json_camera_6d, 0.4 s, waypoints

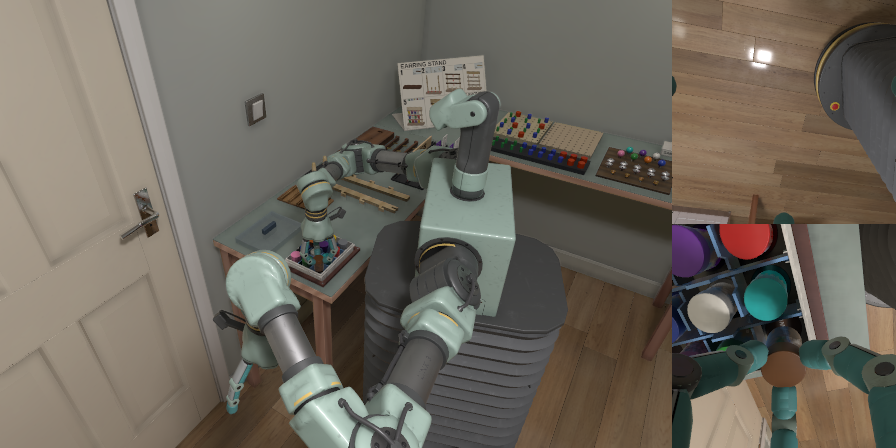R -51 96 1369, 2 79 61, 18 59 -78, 25, tips 0 -20 146, 18 10 146, -17 10 146. L -104 269 816, 2 80 60, -10 -60 80, 142, tips 0 82 147, 71 -41 147, -71 -41 147. Base. Camera 966, -2 -80 -60
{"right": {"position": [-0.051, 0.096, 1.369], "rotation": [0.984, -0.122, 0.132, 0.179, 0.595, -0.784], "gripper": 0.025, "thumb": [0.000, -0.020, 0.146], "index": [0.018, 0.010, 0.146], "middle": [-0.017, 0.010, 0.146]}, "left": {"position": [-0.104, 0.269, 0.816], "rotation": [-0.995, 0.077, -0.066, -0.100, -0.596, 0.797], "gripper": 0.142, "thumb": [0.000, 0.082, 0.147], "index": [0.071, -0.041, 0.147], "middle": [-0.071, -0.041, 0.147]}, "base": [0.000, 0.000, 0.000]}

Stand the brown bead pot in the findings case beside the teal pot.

{"right": {"position": [-0.050, 0.115, 1.383], "rotation": [0.984, -0.120, 0.132, 0.178, 0.596, -0.783], "gripper": 0.010, "thumb": [0.000, -0.013, 0.143], "index": [0.008, 0.004, 0.141], "middle": [-0.007, 0.004, 0.141]}, "left": {"position": [-0.104, 0.269, 0.816], "rotation": [-0.995, 0.077, -0.066, -0.099, -0.596, 0.797], "gripper": 0.142, "thumb": [0.000, 0.082, 0.147], "index": [0.071, -0.041, 0.147], "middle": [-0.071, -0.041, 0.147]}, "base": [0.000, 0.000, 0.000]}
